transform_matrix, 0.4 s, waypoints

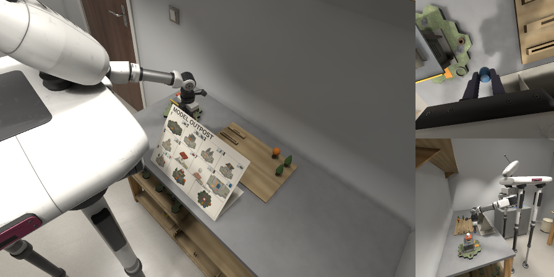R 675 222 100, 4 -1 -100, -2 -100 1, 25. Base. Camera 105 -461 931, 49 46 -74, 74 -67 7
matrix: 0.999 -0.018 0.037 0.675 -0.018 -1.000 -0.010 0.222 0.037 0.009 -0.999 0.100; gripper: 0.025
base: 0.000 0.000 0.000

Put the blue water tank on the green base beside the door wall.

matrix: 0.999 -0.002 0.037 0.669 -0.002 -1.000 -0.009 0.301 0.037 0.009 -0.999 0.081; gripper: 0.020
